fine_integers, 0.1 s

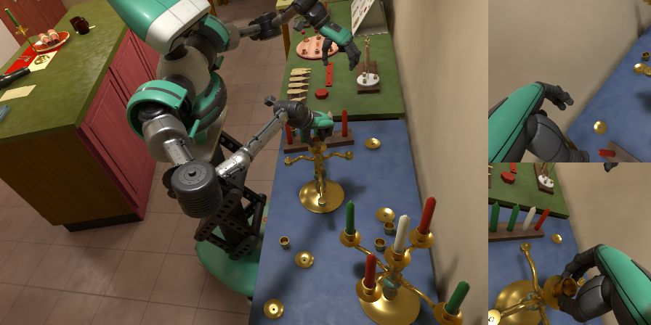R 411 -74 284, -2 0 -100, 63 78 -1, 23, tips 14 28 124, 24 66 125, 6 66 125, -10 41 57, -21 41 52. L 479 166 399, 0 1 -100, -94 35 0, 73, tips 14 -3 124, 24 -91 126, 6 -91 125, -10 -40 66, -22 -39 59. Base. Camera 503 -862 1022, -29 65 -70, 96 20 -22
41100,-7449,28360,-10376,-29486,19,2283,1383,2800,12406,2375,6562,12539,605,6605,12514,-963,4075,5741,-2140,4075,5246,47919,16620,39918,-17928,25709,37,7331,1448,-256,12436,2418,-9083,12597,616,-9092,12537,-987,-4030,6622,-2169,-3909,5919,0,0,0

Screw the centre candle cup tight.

41133,-7469,28327,-16588,-26660,173,798,1699,4079,12026,2275,5929,12384,598,6003,12345,-972,4090,5700,-2135,4177,5065,47901,16620,39930,-17923,25704,36,7335,1456,-194,12436,2415,-9152,12593,610,-9069,12537,-992,-4054,6603,-2152,-3908,5926,-4,-3,-1
